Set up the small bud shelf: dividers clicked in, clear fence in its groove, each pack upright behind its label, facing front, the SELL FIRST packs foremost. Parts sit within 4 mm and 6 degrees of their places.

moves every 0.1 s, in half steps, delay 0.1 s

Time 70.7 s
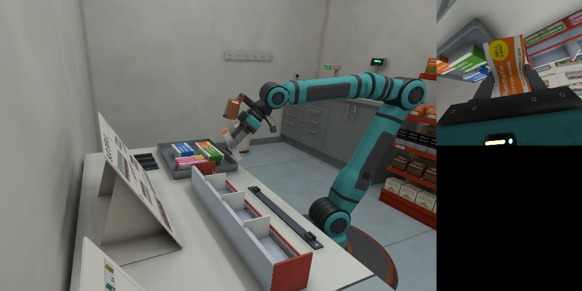C519 R513579484436577497506501400062

R515512467500530528500
R516516470501530529500
R516518470502530527500
R516518470504532528500
R517520468506532529500
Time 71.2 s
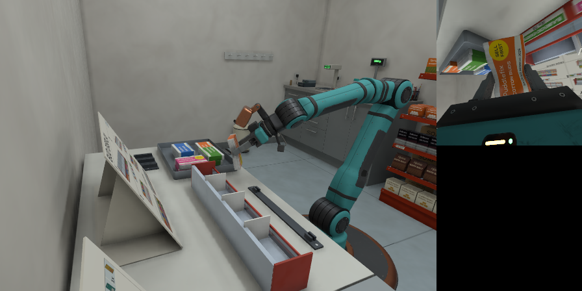C519 R517582477423562515482501402062

R518524466509534531500
R518526466509534531500
R516536473508528526500
R511544481508522519500
R508550491505512510500
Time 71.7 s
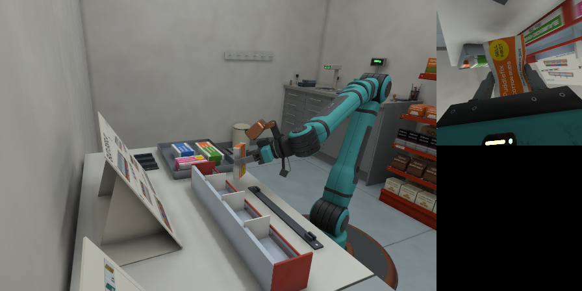C519 R521589470417542537459500409062

R504548498
R503532502
hold
hold
hold
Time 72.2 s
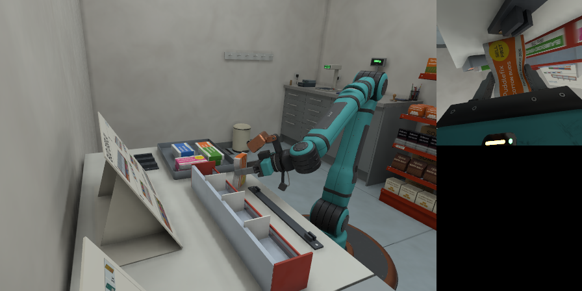C519 R521597469417538541455500411062

R502498501500500500508
hold
hold
hold
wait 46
R499498502500500500507
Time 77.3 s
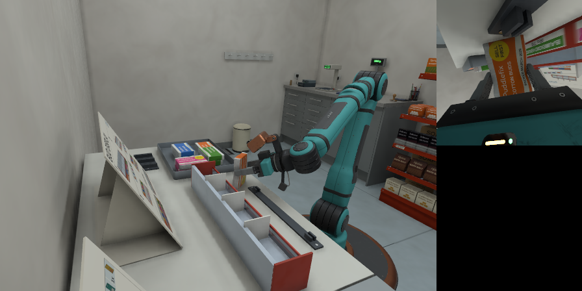C519 R521597469417538541455500411070

hold
R502496501500500500533
hold
hold
hold
